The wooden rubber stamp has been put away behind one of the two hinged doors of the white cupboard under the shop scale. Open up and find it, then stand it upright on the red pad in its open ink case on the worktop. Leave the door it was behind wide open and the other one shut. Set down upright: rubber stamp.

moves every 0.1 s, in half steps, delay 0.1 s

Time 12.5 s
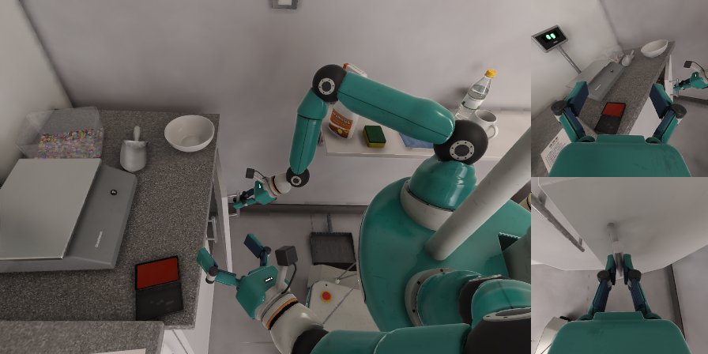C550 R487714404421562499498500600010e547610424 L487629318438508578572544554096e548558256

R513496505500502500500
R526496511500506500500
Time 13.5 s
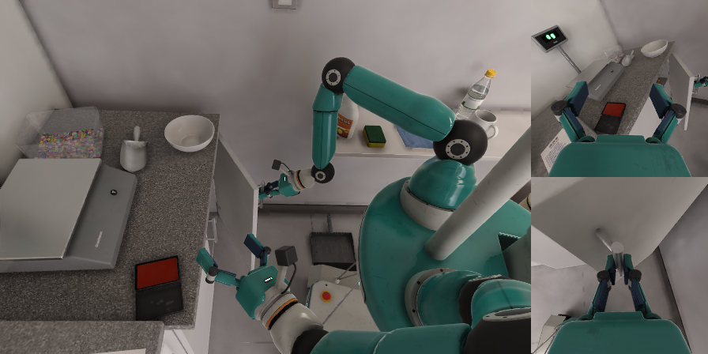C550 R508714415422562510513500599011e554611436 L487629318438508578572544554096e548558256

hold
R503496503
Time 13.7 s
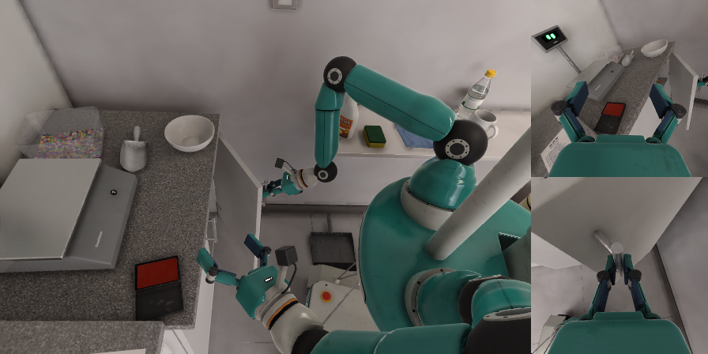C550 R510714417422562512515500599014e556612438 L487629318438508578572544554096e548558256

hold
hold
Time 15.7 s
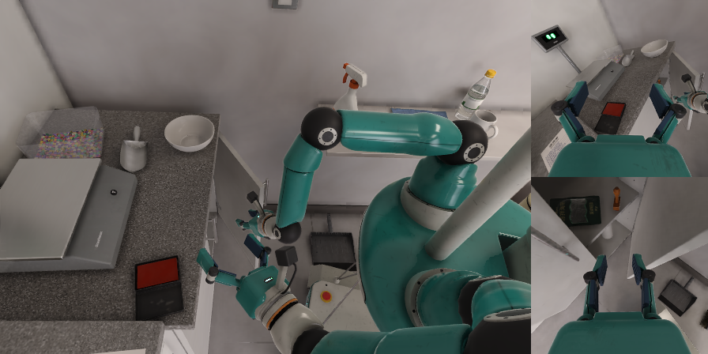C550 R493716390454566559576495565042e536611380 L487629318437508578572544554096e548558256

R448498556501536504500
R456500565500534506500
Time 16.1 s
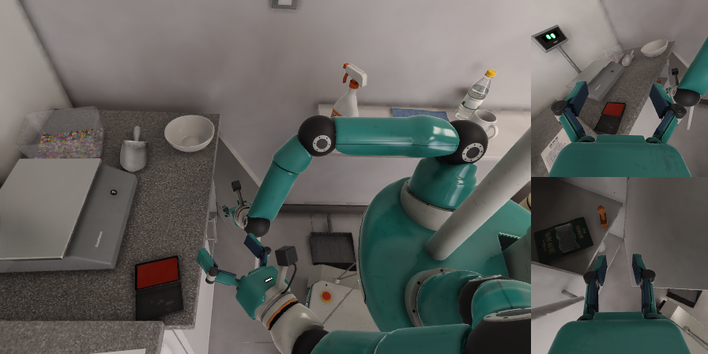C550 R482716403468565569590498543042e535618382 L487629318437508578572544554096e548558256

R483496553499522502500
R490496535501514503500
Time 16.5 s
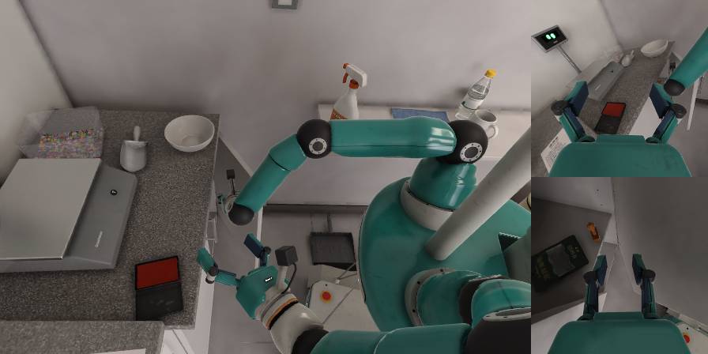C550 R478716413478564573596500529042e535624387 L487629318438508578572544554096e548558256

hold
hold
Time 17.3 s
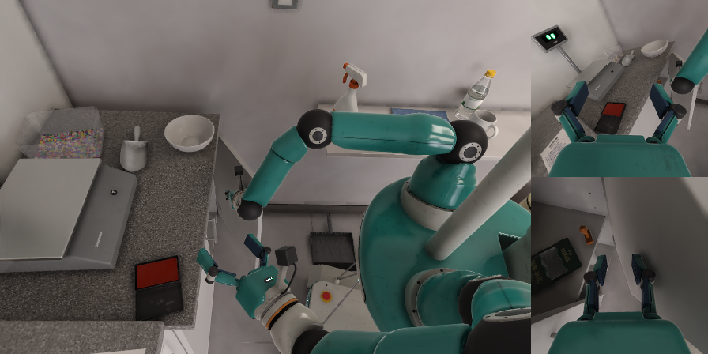C550 R485717417477564573596500530042e536621391 L487629318438507578572544554096e548558256

R560496559500496500500
R564498571500496500500
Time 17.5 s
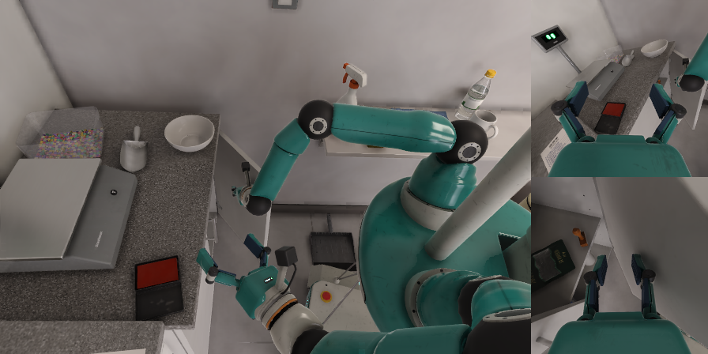C550 R491716422476564573595500531042e536617396 L487629318438507578572544554096e548558256

R563498580500496500500
R559498586500494500500
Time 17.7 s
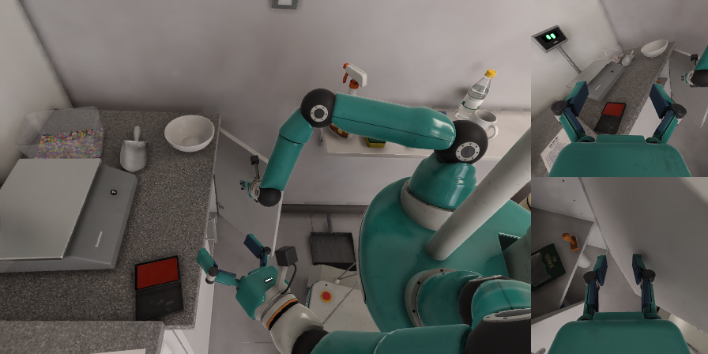C550 R499716432474564572594500533042e539614408 L487629318438507578572544554096e548558256

R550496592500494500500
R543498594500494500500
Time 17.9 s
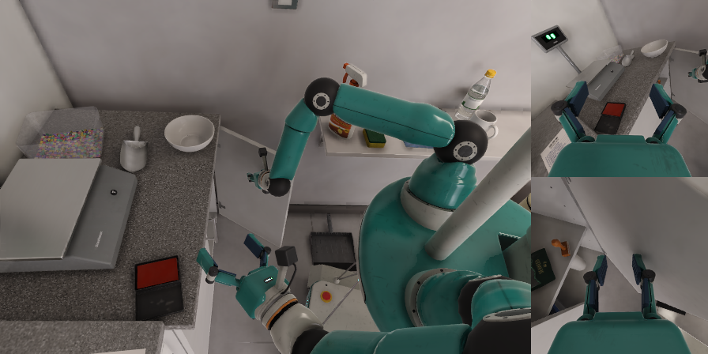C550 R505716442473564571593500536042e543612418 L487629318438507578572544554096e548558256

R532498590500494500500
R523498585
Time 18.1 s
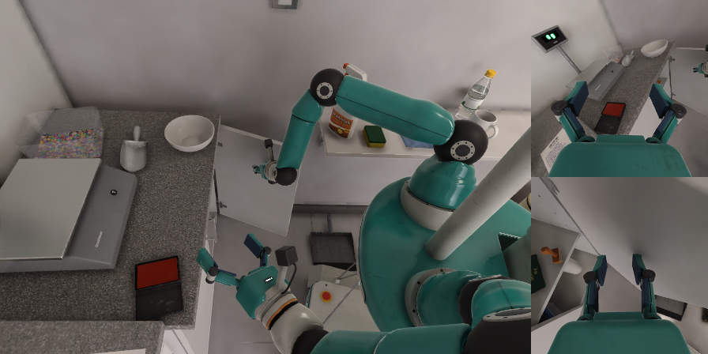C550 R508717450471565571593500537042e545612422 L487629318438507578572544554096e548558256

R514496575500496500500
R508496562
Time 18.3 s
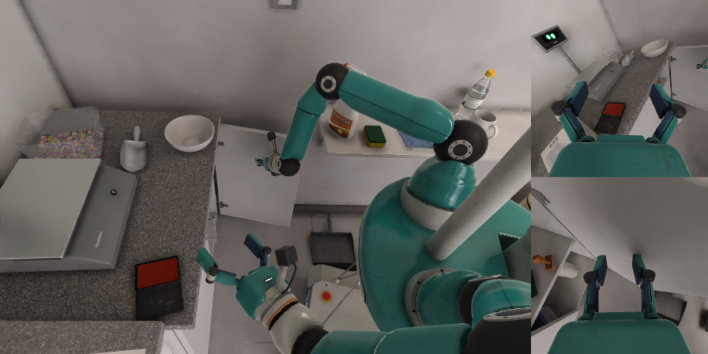C550 R510717459471565570592500538042e549612429 L487629318438508578572544554096e548558256

R504496550500496500500
R501498539
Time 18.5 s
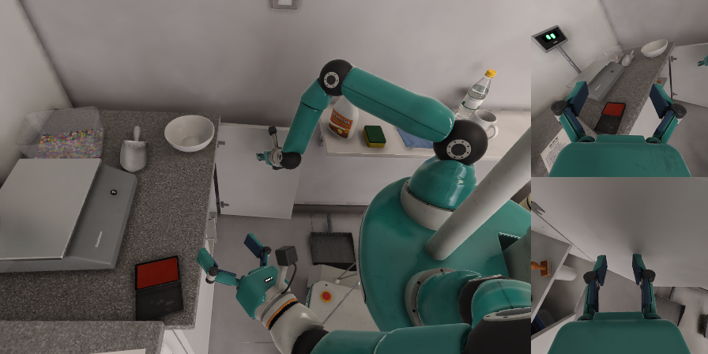C550 R510716465470565570592500540042e553612433 L487629318438508578572544554096e548558256

R501498532502498501500
R499496527502498501500
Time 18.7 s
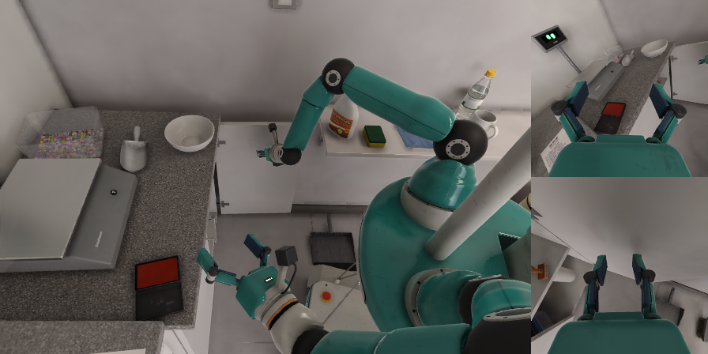C550 R510717469469565570591500541042e554612436 L487629318438508578572544554096e548558256

R498496523500498500500
R500496519
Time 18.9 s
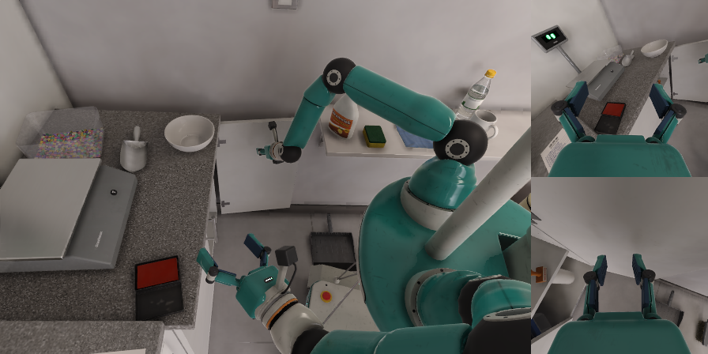C550 R510716472468564570591500541042e556613437 L487629318438508578572544554096e548558256

R498498516
R498498512500498500500
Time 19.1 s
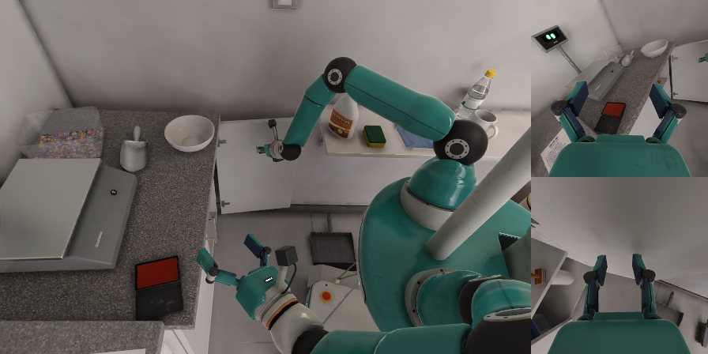C550 R510716474468564570591500542042e556613438 L487629318438508578572544554096e548558256

R498498506
R497498503
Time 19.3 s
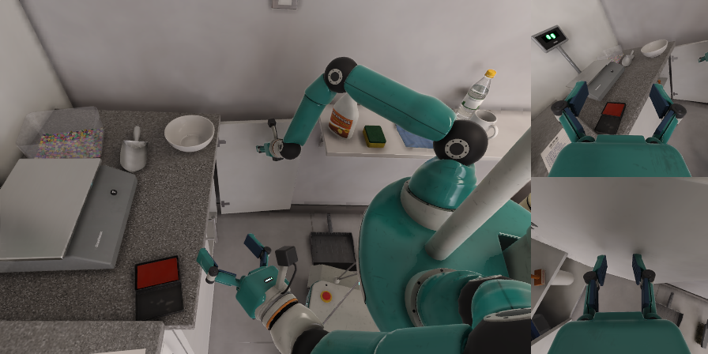C550 R510716475468564569591500542042e557613439 L487629318438508578572544554096e548558256

R496498492500498500500
R495496483500496500500
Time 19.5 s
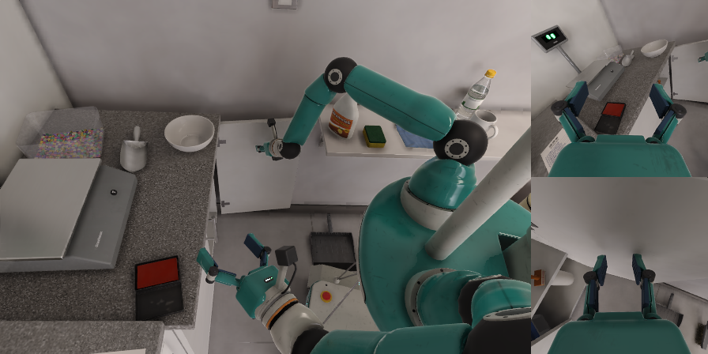C550 R509717475468564569591500542042e557613439 L487629318438508578572544554096e548558256

R490496473500494500500
R487496466500494500500
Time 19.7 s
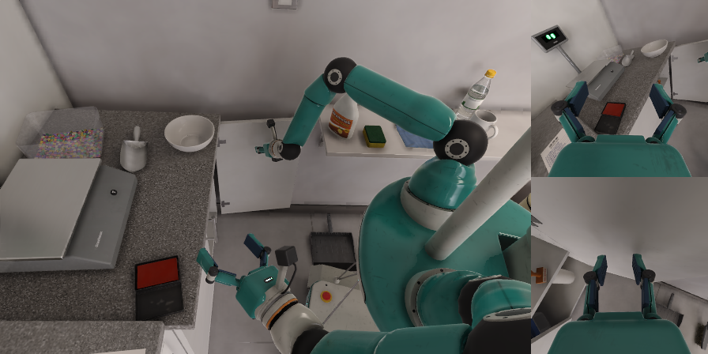C550 R509716473466564569590500544042e556613438 L487629318438508578572544554096e548558256

R485498463500494500500
R487498470500494500500
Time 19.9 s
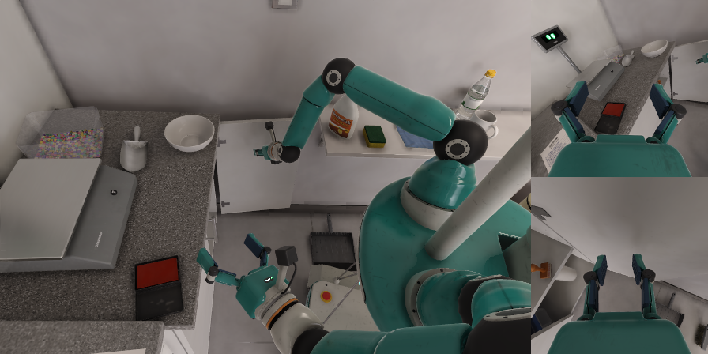C550 R507716469465564568589500546042e555612437 L487629318438508578572544554096e548558256

R492498480
R498498493500498500500
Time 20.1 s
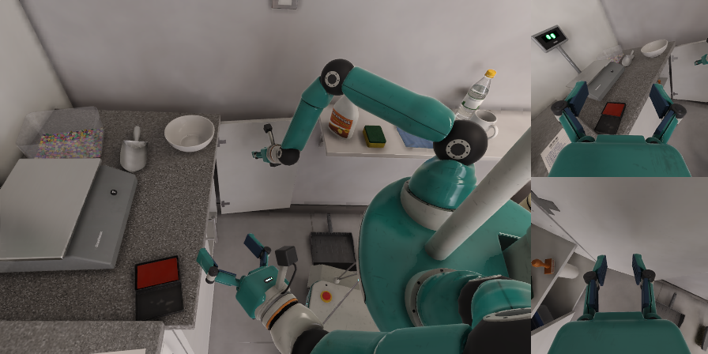C550 R506716466463564567588500548042e554612435 L487629318438508578572544554096e548558256

hold
hold
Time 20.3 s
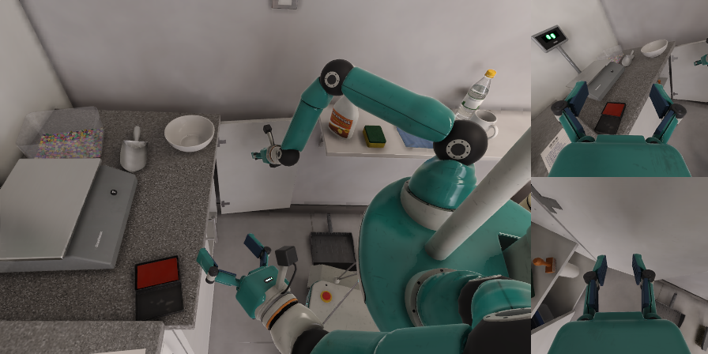C550 R505716465463564567588500548042e554612435 L487629318438508578572544554096e548558256

hold
L503502499
R500496500e502500501 L503506499e500510500
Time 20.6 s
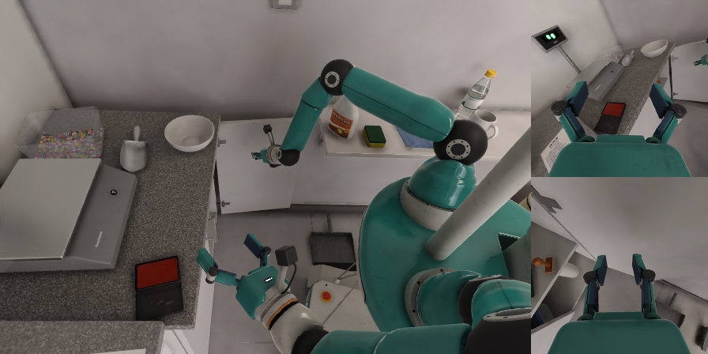C550 R505716465463564567588500548042e554612435 L487629318438508578572544554096e547559256

Re502500501 L502512501e502516501
Re503500499 L500516500e502520501
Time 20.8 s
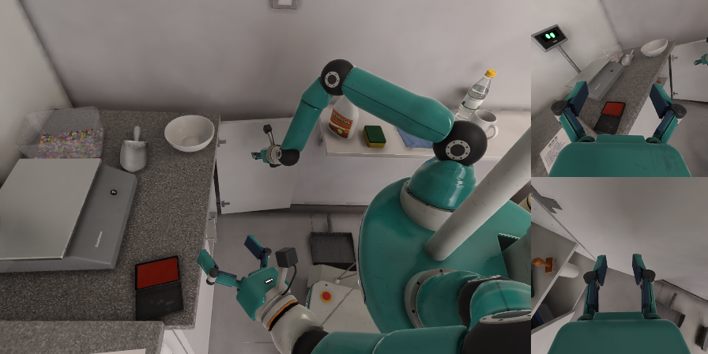C550 R505717465463565567587500548042e554612435 L487630318438508578572544554096e547559256

Re504500499 L500520500e500524500
Re504502499 L501524498e500528500
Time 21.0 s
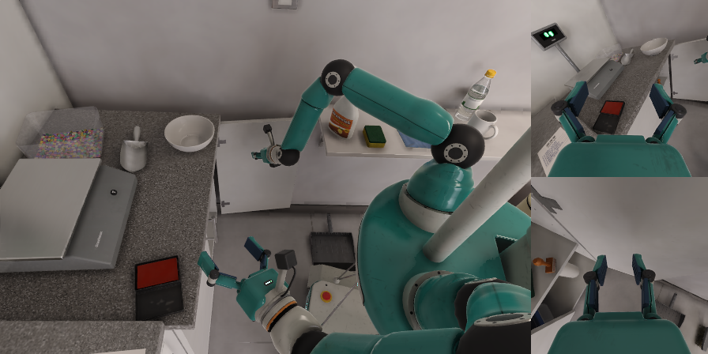C550 R505716466463564567588500548042e554612435 L487632318438508578572544554096e548561256

Re506502500 L502528501e500532500
Re507502498 L502530501e500534500
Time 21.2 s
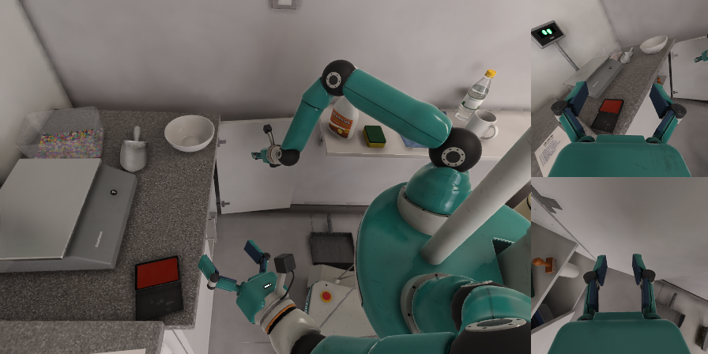C550 R505716465463564567588500548042e554613435 L487636318438508578572544554096e548564256

R502494501e507502498 L502534501e500538500
Re510502497 L501538498e500540500
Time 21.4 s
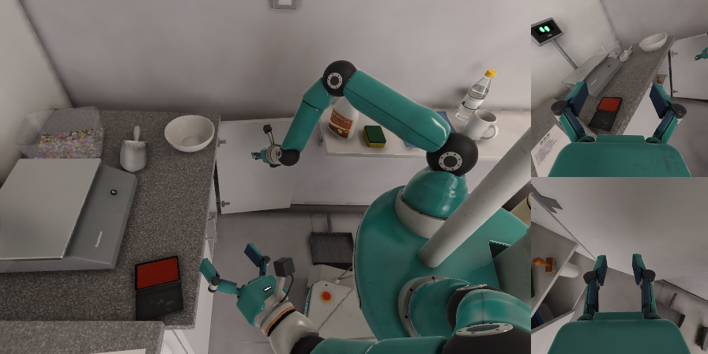C550 R505716465463565567587500549042e555613435 L487639318438507578572544554096e548568256

Re510504497 L501540498e500544500
Re510506495 L500540500e500544500
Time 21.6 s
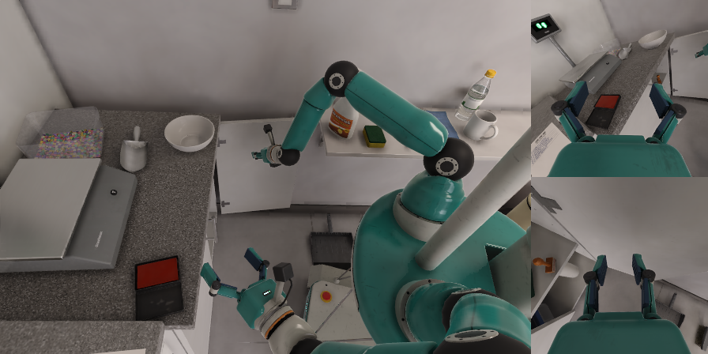C550 R506716466463564567588500548042e556613434 L487644318438508578572544554096e548572256

Re510506495 L502542501e498544499
R500498500e512506496 L502542501e496544499
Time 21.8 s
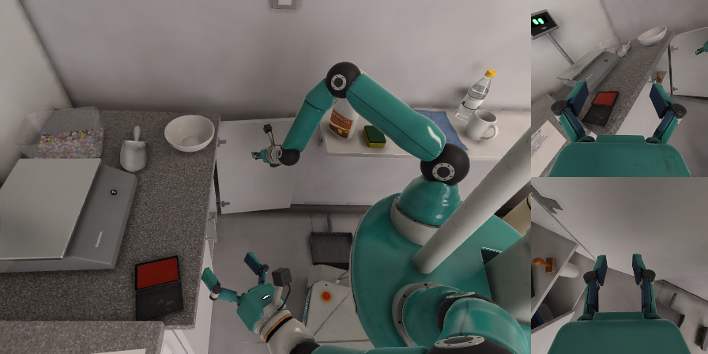C550 R506716465463564567587500548042e557613434 L487649318438507578572544554096e547577256

Re512508496 L501542498e496544499
Re513508494 L501542498e498544499
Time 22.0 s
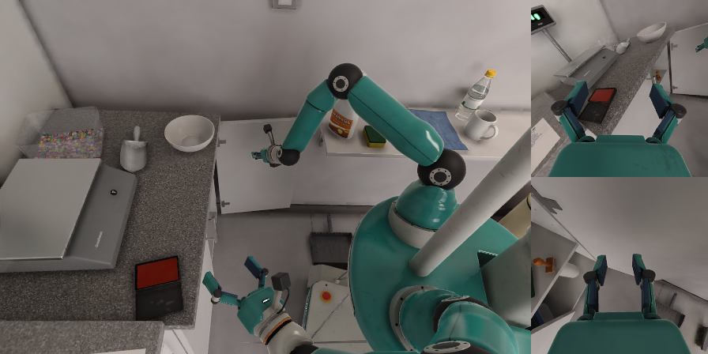C550 R505716466463564567587500548042e559614433 L487654318438508578572543554096e547582256

Re515508493 L502540501e500544500
Re515508493 L502538501e502542501
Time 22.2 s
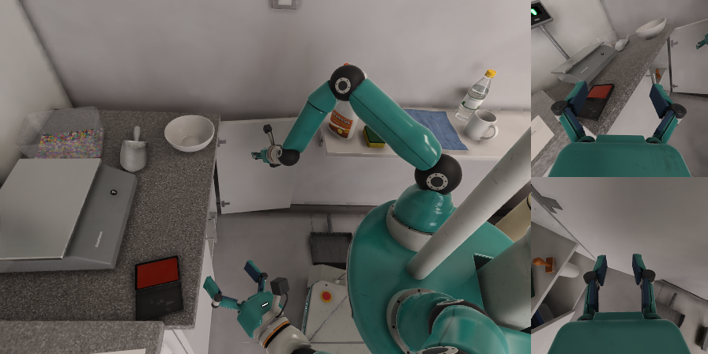C550 R505716465463565567587500548042e560615433 L487659318438508578572544554096e547587256

Re515508493 L500534500e504540501
Re515510493 L500532500e506538500
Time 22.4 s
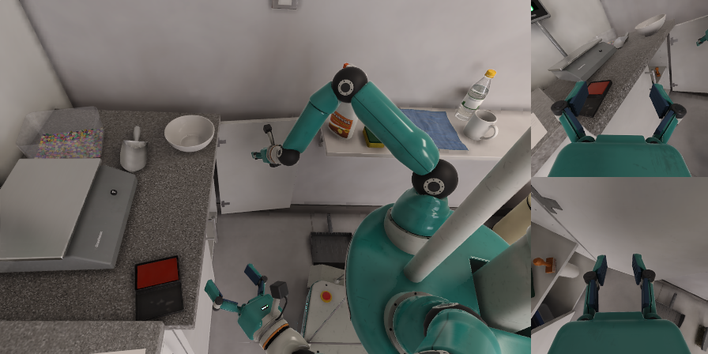C550 R506716465463564567588500548042e562616432 L487663318438507578572544554096e547591256

Re515510495 L502530501e504534501
Re512508496 L503526499e500530500
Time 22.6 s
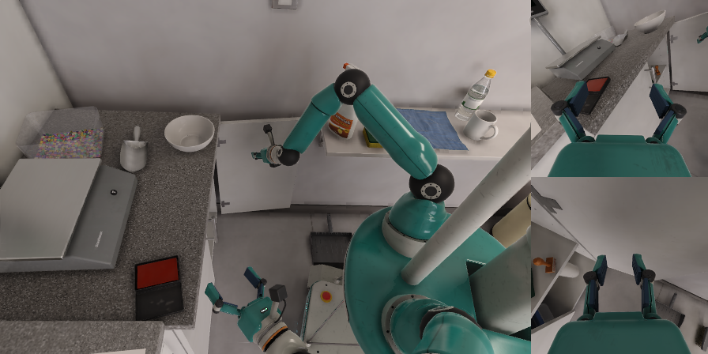C550 R505716465463564567588500548042e563617431 L487667318438507578572544554096e548595256

Re510508497 L501522498e498524499
R502500501e508508496 L500518500e498522499
